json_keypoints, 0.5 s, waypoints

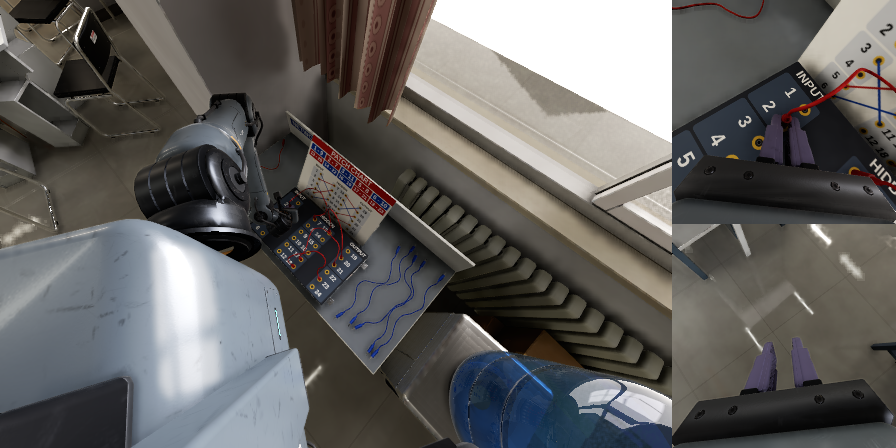R -278 34 820, -51 5 -86, -2 100 7, 24. L 99 505 865, 17 63 -76, 96 -27 0, 11. Base. Head 74 69. Camera 175 54 1744, 10 35 -93, 96 -27 0
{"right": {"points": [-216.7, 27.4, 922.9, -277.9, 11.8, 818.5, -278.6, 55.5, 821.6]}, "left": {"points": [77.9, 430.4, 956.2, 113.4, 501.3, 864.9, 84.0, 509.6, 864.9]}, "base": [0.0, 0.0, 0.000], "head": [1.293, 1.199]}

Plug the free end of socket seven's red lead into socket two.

{"right": {"points": [-216.6, 27.0, 923.0, -277.9, 11.3, 818.7, -278.5, 55.0, 821.7]}, "left": {"points": [77.9, 431.5, 961.1, 120.7, 499.7, 869.2, 76.9, 512.2, 869.3]}, "base": [-0.2, -0.2, 0.000]}
